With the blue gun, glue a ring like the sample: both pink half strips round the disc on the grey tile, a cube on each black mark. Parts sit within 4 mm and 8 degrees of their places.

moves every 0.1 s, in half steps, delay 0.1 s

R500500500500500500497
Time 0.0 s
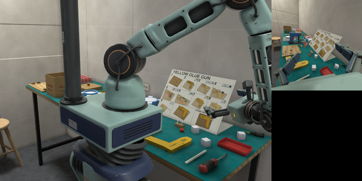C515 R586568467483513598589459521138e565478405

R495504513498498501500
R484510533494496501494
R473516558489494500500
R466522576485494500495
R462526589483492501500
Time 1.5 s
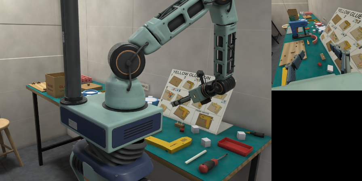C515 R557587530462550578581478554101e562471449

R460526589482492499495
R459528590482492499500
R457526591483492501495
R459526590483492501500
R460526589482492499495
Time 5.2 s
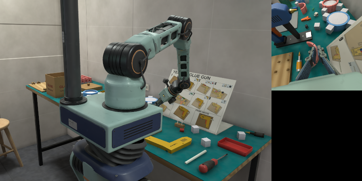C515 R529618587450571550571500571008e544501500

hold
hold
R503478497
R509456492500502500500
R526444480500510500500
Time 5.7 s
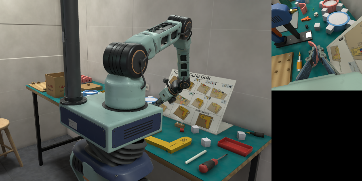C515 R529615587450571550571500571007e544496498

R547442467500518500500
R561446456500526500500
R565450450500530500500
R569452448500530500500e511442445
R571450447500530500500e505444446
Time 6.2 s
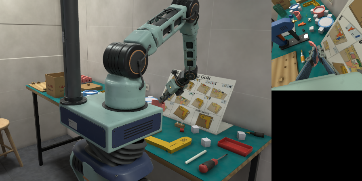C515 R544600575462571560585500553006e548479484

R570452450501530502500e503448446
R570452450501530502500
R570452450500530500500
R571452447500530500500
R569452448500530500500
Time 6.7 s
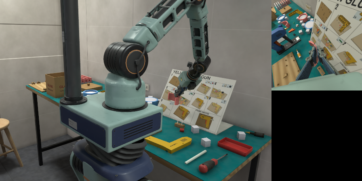C515 R564586561481570569596500526006e547465469

R570452450500530500500
R571450447498532501500
R571452447498530501500
R571452447500530500500
R571452447500532500500
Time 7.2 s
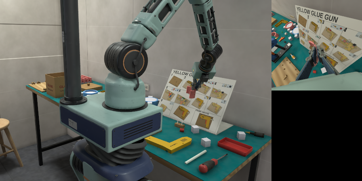C515 R583573546502571571600500497006e541454458

R569454448500530500500
R564456452500528500500
R553464462500524500500
R536474473500516500500
R522486486499508498500
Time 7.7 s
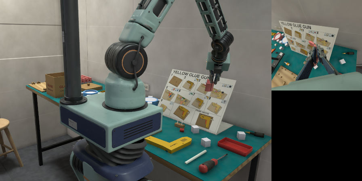C515 R600562534519571568596501472006e535449452

hold
hold
hold
hold
hold
hold
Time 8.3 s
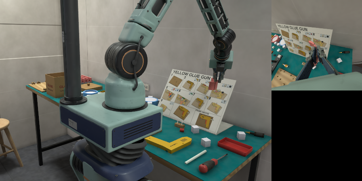C515 R602561532521571567595500470006e535449451

B499502500
B499504500
B498506500
B497508500
B496510500
B496512499
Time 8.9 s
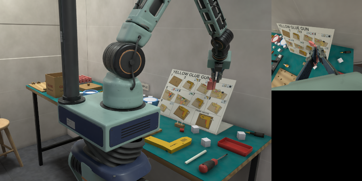C515 R599561534521571568595500470006e531449453

B495514499
B494515500
B493517500
R499500498 B493519499
B493521499
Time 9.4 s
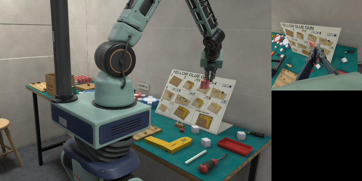C515 R591561537521571567595500470006e523449457

B492523500
B491524500
B490526499
B490527499
B490529499
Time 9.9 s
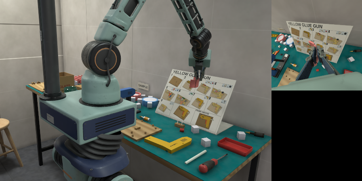C515 R579561543522571567595500469006e509449463

B489530499
B488531499
B488532499
B488534499
B487535500
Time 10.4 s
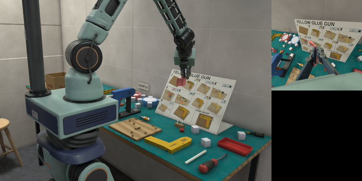C515 R562561551522571567595500469006e493449471

B487536500
B487536499
B486538498
B486538499
B486538499
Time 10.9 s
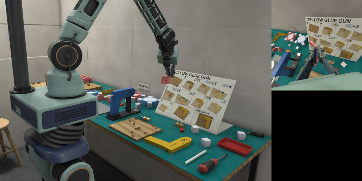C515 R543561560522571567595500469006e473449481

B486539499
B485540499
B485540499
B485540499
B486539499
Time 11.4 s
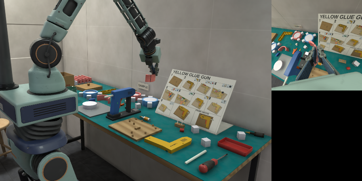C515 R523561570522571567595500468006e452449491

B486539499
B485540499
B486539499
B486539499
B486539499
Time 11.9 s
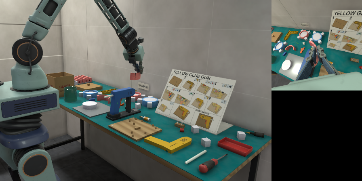C515 R502561580523571567595500468006e431449502

B486538499
B486538499
B486537499
B486536499
B487536499
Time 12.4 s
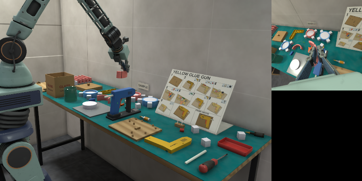C515 R483561590523571567595500468006e412449512

B488534499
B488533499
B488532499
B489531499
B489530499
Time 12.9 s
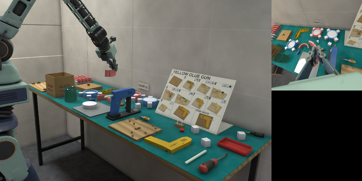C515 R466561599523571567595500467006e395449520

B490528500
B490527500
B491525499
B491523499
B492521499
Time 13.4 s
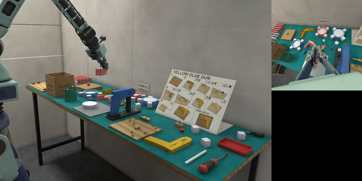C515 R452561606523571567594500467006e381449528

B492520500
B493519500
B494517500
B495515499
B495513499
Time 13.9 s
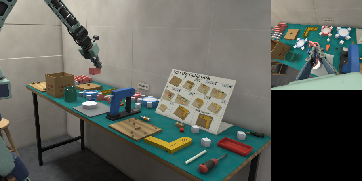C515 R442561611523571567594500467006e372449532

B496511500
B497509500
B498507500
B498505500
B498503500
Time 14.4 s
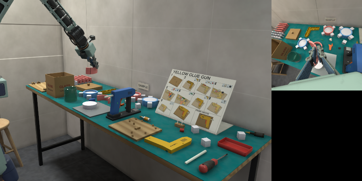C515 R437561613524571567594500467006e367449535

hold
hold
hold
hold
hold
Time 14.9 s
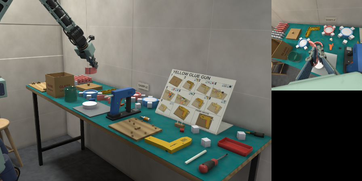C515 R437561613524571567594500467006e367449535

R500518489500506500500
R499536478500512500500
R498556466502516499500
R498570455502522499500
R498576451500524500500
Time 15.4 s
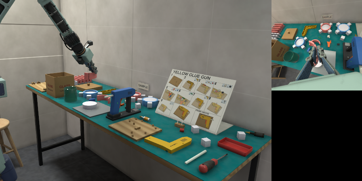C515 R436572606531570564590500456006e371451535

R497580449500526500500
R498578451500526500500
R500578450500526500500
R500578450499526498500
R499572452497524499500
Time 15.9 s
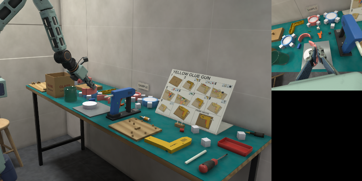C515 R435595592546570555576501435006e378461547

R497556464498518501500
R499540472500514500500
R498520486
R498506496
hold
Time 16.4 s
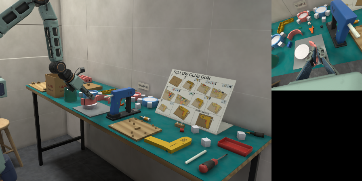C515 R435604586551570549569500428006e382468552

hold
R512514512
R524530525
R529544531
R528550529
R520546520500498500500
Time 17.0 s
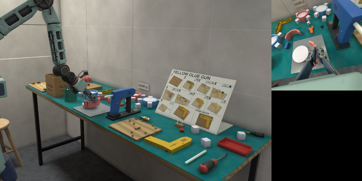C515 R440611591551571549569500428006e387477557

R508536508
R500520500
hold
hold
R499502498500500500518
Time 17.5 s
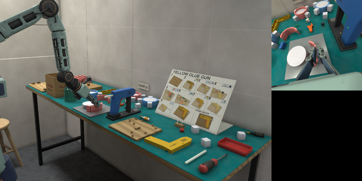C515 R442617593551570550570500429006e390482559

hold
hold
hold
hold
hold
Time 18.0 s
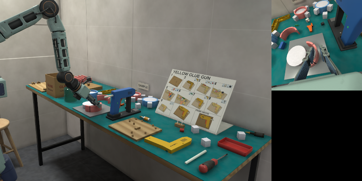C515 R442618593551570550570500429024e390482559

R497490497
R490472493
R486460502500504500500
R483460527500508500500e451464528
R483472547498510501505e422484576
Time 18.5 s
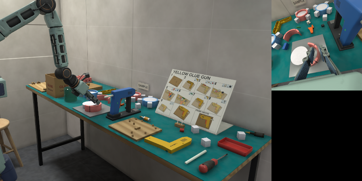C515 R439610594552570548568500427024e383475560

R486490554498510501500e398512612
R492498556500508500500e388534619
R494500557502508499500e387546606
R494500570500512500503e373558599
R491502585499516498506e366566587
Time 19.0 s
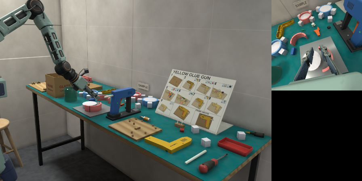C515 R436609610555571543561501421032e354484589

R487502595501516497500e378562564
R486502598501518497500e398552542
R486504598499518498503e422544527
R486504598500518500505e442544521
R488504597500516500500e459540516
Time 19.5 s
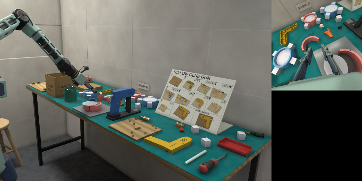C515 R433610637562571533547500412040e330497600

R489504590500516500500e481532511
R490504576500514500500
R494502555502510499500
R497500532502506499500
R499500512
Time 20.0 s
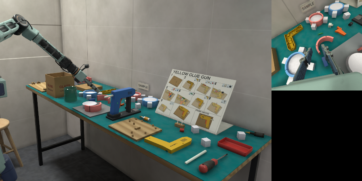C515 R431611654566571526536500407040e329502602

hold
hold
R512518501500500500492
R523536503500500500490
R528542505
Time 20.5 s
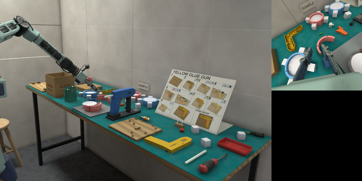C515 R433615655566571526536500407033e332506603

R527532506500500500500
R515518504
hold
hold
R500500500500500500478
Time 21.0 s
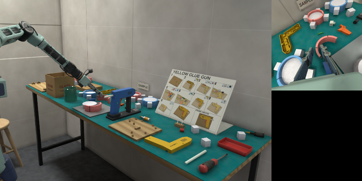C515 R437620656566571525536500407030e335511603

hold
R500500500
hold
hold
hold
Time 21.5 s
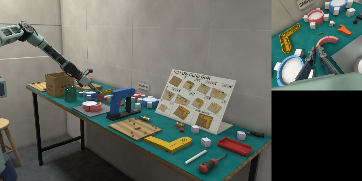C515 R437620656566571525536500407009e335511603

R500500500500500500497
hold
hold
hold
hold
R497478499
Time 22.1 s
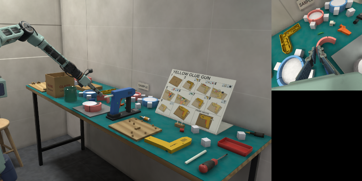C515 R437620656566571525536500407008e335511603

R493456494500496500500
R484456483500486500500
R478472470500474500500
R475484463500468500500
R474490461498466501500
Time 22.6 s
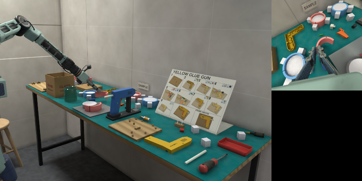C515 R433611651562571535549500413007e329502602

R477494462498466501500e481504502
R477496462500466500500e484510503
R475496463500466500500e495508502
R475494463500466500500e507504501
R474496461500464500500e518504501
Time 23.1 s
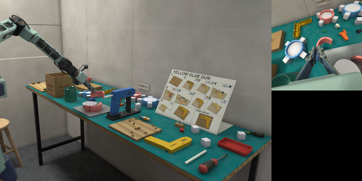C515 R426609641547571553575500433007e326503602

R477496462500466500500e524504500
R477496462499466503500e530506500
R475496463499464503500
R476496460500466500500
R476496460500466500500
